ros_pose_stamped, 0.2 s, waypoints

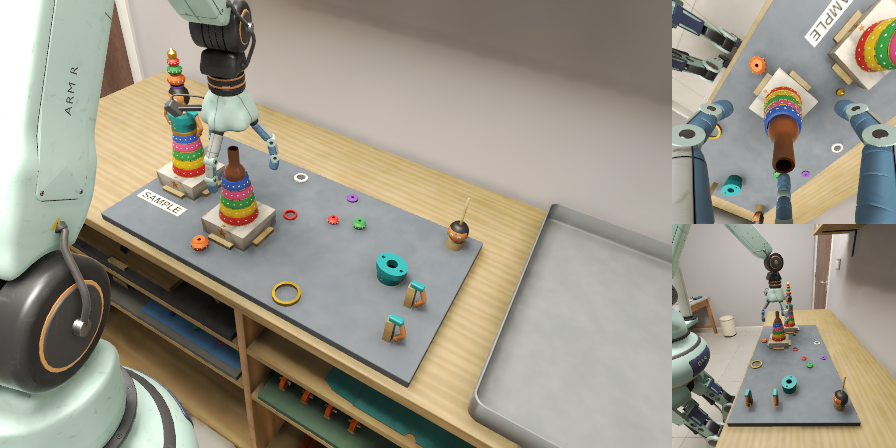R 427 149 173, 1 1 -100, 98 17 1, 125, tips 0 -71 147, 61 35 147, -61 35 147. Base. Camera -107 -354 678, 66 35 -67, 52 -85 7
pose: {position: {x: 0.4270, y: 0.1486, z: 0.1733}, orientation: {x: 0.643, y: 0.766, z: 0.004, w: 0.000}}
gripper: {position: 0.1254}
thumb: {thumb_x: 0.0000, thumb_y: -0.0706, thumb_z: 0.1470}
index: {index_x: 0.0612, index_y: 0.0353, index_z: 0.1472}
middle: {middle_x: -0.0613, middle_y: 0.0354, middle_z: 0.1471}
base: {forward: 0.0000, left: 0.0000, turn_left: 0.000}

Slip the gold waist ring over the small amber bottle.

pose: {position: {x: 0.4268, y: 0.1480, z: 0.2032}, orientation: {x: 0.643, y: 0.766, z: 0.003, w: 0.000}}
gripper: {position: 0.1111}
thumb: {thumb_x: 0.0000, thumb_y: -0.0645, thumb_z: 0.1465}
index: {index_x: 0.0525, index_y: 0.0305, index_z: 0.1467}
middle: {middle_x: -0.0527, middle_y: 0.0306, middle_z: 0.1466}
base: {forward: -0.0002, left: 0.0002, turn_left: 0.000}
